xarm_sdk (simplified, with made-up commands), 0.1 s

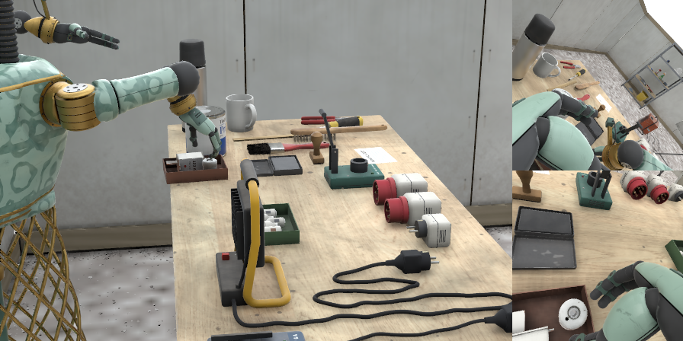R 490 -128 81, 28 30 -91, 11 -95 -28, 43, tips 13 11 104, 18 67 105, 4 67 105. L 369 80 342, -1 -99 -11, -95 -3 32, 81, tips 13 10 103, 18 -89 104, 3 -89 105. Camera -959 -1463 718, 73 59 -33, 63 -78 -2
right.set_servo_cartesian([490.4, -127.9, 80.9, -162.7, -17.6, 1.1])
right.set_gripper_position(455)
right.move_thumb(12.9, 11.4, 104.4)
right.move_index(18.2, 67.2, 105.5)
right.move_middle(3.7, 67.0, 105.3)
left.set_servo_cartesian([369.5, 79.7, 342.3, 109.0, -70.3, -18.4])
left.set_gripper_position(850)
left.move_thumb(12.7, 10.3, 103.3)
left.move_index(17.8, -89.0, 104.3)
left.move_middle(3.4, -89.5, 105.3)

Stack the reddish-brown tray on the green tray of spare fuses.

right.set_servo_cartesian([484.1, -127.3, 78.8, -160.2, -15.0, -8.1])
right.set_gripper_position(457)
right.move_thumb(13.0, 10.9, 104.4)
right.move_index(18.2, 67.4, 105.5)
right.move_middle(3.7, 67.2, 105.4)
left.set_servo_cartesian([369.6, 79.5, 342.2, 109.3, -70.3, -18.6])
